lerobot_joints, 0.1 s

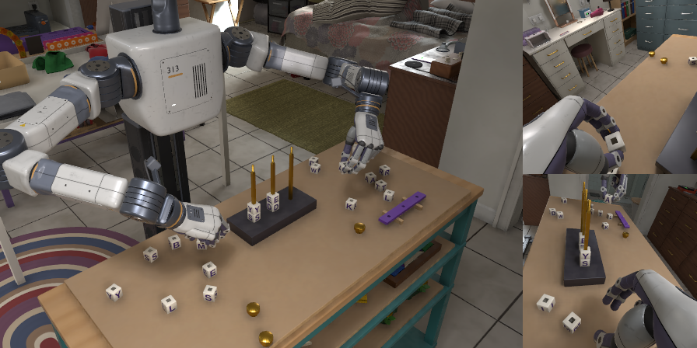R joints 79 63 -85 94 124 -64 -31, 496 -232 896, -34 21 -92, 51 86 1, 36, tips 15 22 124, 23 72 125, 6 72 125, -10 40 66, -22 40 59. L joints 64 50 -54 97 88 -66 18, 578 160 952, -20 -35 -92, -87 49 0, 19, tips 15 -30 124, 24 -64 125, 7 -63 126, -10 -42 56, -22 -42 51. Torso joints 629. Base. Camera 1189 -668 1564, -63 56 -53, 67 74 -1
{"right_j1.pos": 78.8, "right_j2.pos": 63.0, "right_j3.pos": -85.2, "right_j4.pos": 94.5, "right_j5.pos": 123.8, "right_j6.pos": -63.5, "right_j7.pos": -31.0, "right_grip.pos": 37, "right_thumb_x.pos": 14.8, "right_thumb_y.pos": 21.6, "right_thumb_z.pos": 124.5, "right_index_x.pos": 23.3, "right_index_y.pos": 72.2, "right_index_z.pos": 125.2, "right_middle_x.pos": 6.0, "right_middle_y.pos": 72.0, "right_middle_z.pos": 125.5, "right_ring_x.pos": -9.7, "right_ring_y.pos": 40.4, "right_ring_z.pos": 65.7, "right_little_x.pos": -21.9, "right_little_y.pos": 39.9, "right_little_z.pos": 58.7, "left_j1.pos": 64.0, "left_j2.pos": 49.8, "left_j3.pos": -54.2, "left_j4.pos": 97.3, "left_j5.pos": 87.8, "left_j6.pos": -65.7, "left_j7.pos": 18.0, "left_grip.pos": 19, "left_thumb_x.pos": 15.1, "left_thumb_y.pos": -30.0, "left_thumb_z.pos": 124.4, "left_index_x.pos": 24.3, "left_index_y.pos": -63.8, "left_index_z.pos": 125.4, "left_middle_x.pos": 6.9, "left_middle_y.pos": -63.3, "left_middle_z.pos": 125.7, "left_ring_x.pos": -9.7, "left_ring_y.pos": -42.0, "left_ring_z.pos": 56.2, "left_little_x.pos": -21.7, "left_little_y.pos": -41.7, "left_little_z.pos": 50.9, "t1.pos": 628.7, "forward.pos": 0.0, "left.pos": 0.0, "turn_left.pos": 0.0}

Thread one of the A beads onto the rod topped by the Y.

{"right_j1.pos": 79.6, "right_j2.pos": 71.5, "right_j3.pos": -87.7, "right_j4.pos": 97.0, "right_j5.pos": 124.7, "right_j6.pos": -59.5, "right_j7.pos": -29.4, "right_grip.pos": 37, "right_thumb_x.pos": 14.9, "right_thumb_y.pos": 21.4, "right_thumb_z.pos": 124.5, "right_index_x.pos": 23.3, "right_index_y.pos": 72.3, "right_index_z.pos": 125.2, "right_middle_x.pos": 5.9, "right_middle_y.pos": 71.3, "right_middle_z.pos": 125.4, "right_ring_x.pos": -9.7, "right_ring_y.pos": 40.4, "right_ring_z.pos": 65.9, "right_little_x.pos": -20.9, "right_little_y.pos": 38.9, "right_little_z.pos": 59.7, "left_j1.pos": 66.4, "left_j2.pos": 44.7, "left_j3.pos": -54.5, "left_j4.pos": 95.1, "left_j5.pos": 91.6, "left_j6.pos": -69.8, "left_j7.pos": 11.8, "left_grip.pos": 4, "left_thumb_x.pos": 16.9, "left_thumb_y.pos": -51.5, "left_thumb_z.pos": 116.9, "left_index_x.pos": 22.6, "left_index_y.pos": -53.2, "left_index_z.pos": 122.3, "left_middle_x.pos": 6.0, "left_middle_y.pos": -51.4, "left_middle_z.pos": 120.8, "left_ring_x.pos": -9.9, "left_ring_y.pos": -42.2, "left_ring_z.pos": 56.1, "left_little_x.pos": -21.4, "left_little_y.pos": -41.7, "left_little_z.pos": 50.8, "t1.pos": 628.1, "forward.pos": 0.0, "left.pos": -0.2, "turn_left.pos": 0.0}
